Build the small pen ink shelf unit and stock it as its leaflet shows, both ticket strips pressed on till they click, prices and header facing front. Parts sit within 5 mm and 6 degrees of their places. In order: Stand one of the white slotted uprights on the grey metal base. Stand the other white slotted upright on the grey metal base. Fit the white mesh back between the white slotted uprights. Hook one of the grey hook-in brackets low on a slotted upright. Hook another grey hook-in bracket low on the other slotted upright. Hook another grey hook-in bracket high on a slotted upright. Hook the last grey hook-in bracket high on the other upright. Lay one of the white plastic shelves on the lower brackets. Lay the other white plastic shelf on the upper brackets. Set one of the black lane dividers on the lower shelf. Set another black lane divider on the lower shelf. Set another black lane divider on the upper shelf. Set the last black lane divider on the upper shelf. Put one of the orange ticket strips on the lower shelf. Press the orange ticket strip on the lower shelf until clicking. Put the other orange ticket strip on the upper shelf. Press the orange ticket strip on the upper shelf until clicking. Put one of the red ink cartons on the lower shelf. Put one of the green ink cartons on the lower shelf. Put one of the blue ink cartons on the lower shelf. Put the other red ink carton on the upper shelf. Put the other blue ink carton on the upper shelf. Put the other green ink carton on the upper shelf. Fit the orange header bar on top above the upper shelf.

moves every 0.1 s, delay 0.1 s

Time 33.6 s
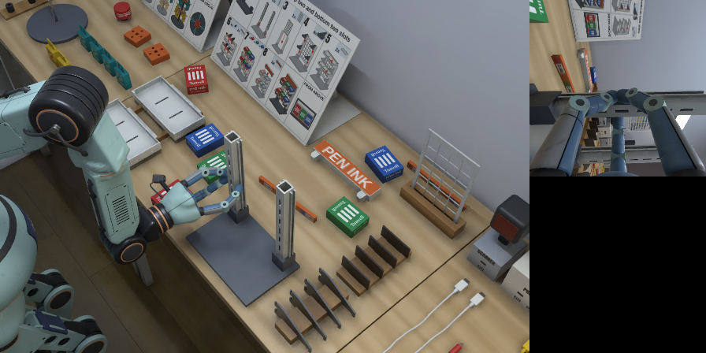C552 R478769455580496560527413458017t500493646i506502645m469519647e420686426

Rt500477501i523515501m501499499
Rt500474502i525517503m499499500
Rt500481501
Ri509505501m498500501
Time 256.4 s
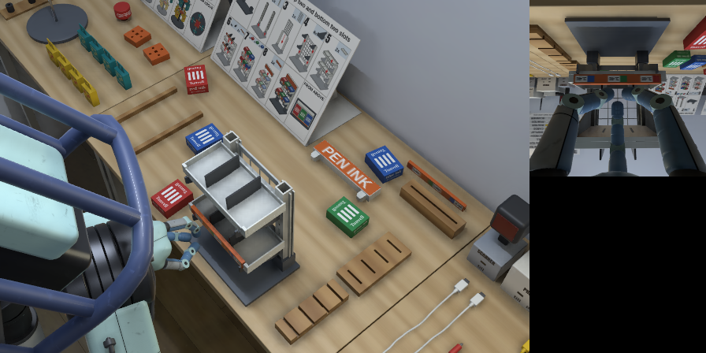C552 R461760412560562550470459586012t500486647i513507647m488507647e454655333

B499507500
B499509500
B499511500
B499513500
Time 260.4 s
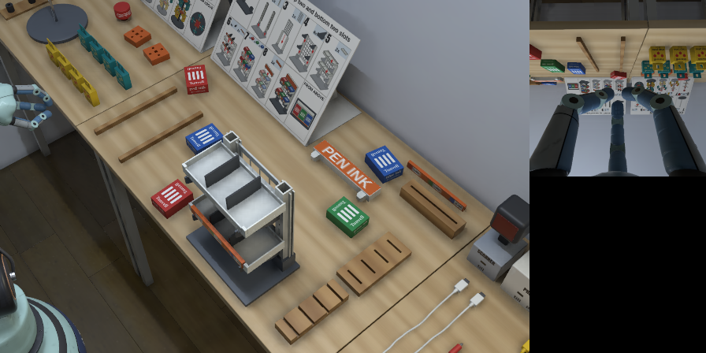C552 R371760501560562550471459586012t500486647i513507647m488507647e364655422

B499515500
B499513500
B499511500
B499508500
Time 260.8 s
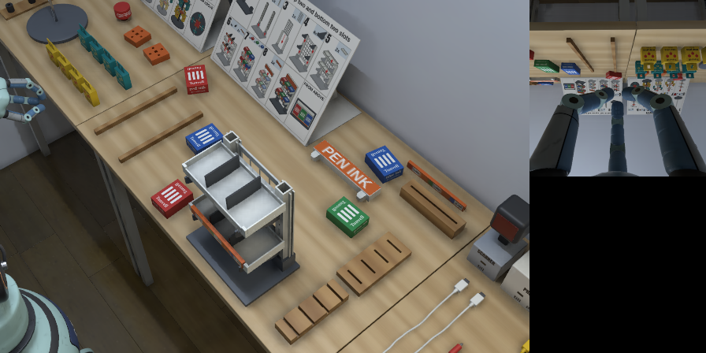C552 R366760506560562550471459586012t500486647i513507647m488507647e359655427

B499506500
hold
B502501500
B510500500
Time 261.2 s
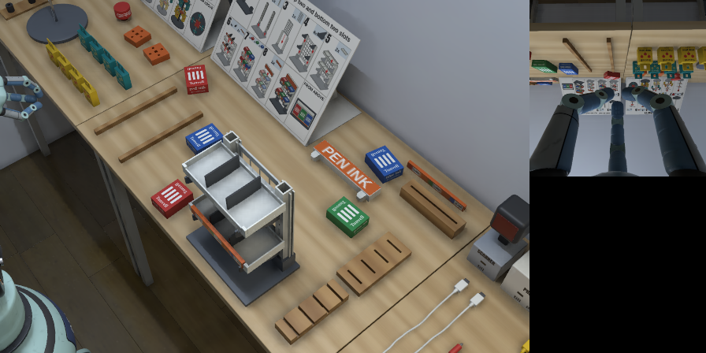C552 R364760508560562550471459586012t500486647i513507647m488507647e357655429

B523500500
R502501502500500500500 B536500500
B547500500
B555499500
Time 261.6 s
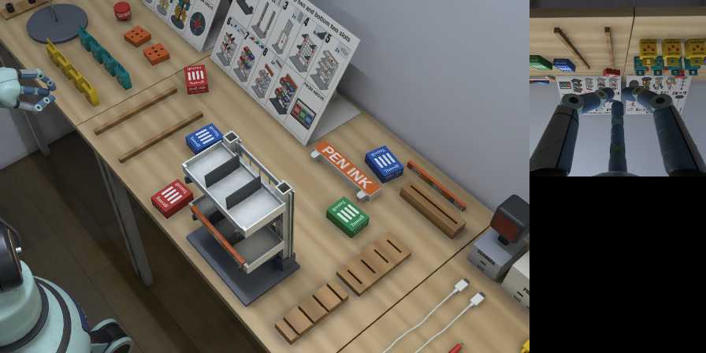C552 R371760513561562550470459586012t500486647i513507647m488507647e364655435

B560499500
R501500500 B561500501
B559500501
B553500500
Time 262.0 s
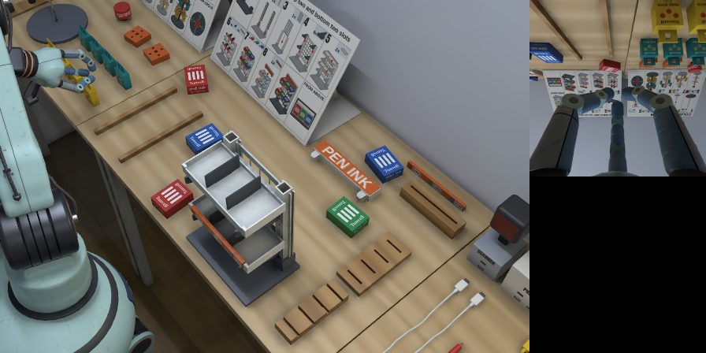C552 R394760532560562550470459586012t500486647i513507647m488507647e383655451

B545500500
B534499500
B522499500
B509500500
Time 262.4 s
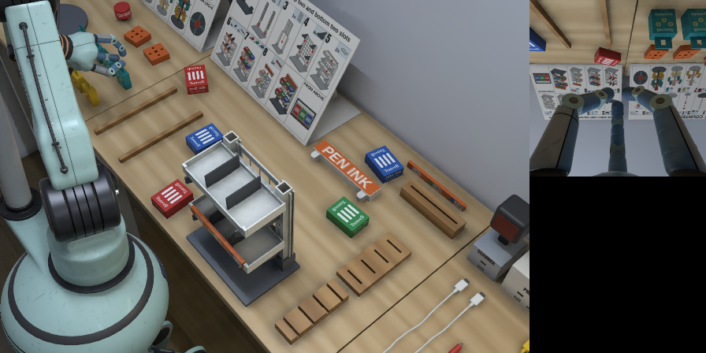C552 R409761544560562550470459586012t500486647i513507647m488507647e399655464

hold
hold
hold
hold
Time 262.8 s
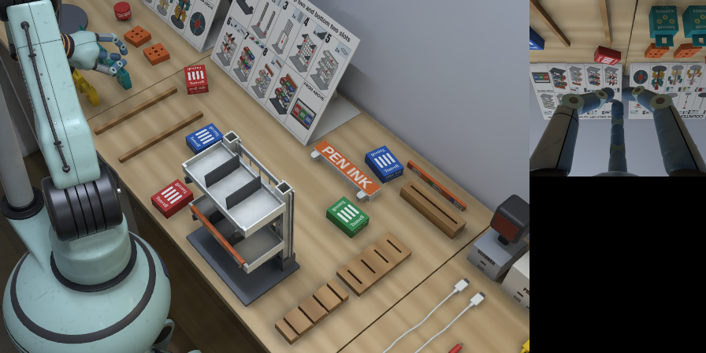C552 R408760544560562550470459586012t500486647i513507647m488507647e401655465

hold
hold
hold
R509498500501499499500t500491500i507504500m492505500
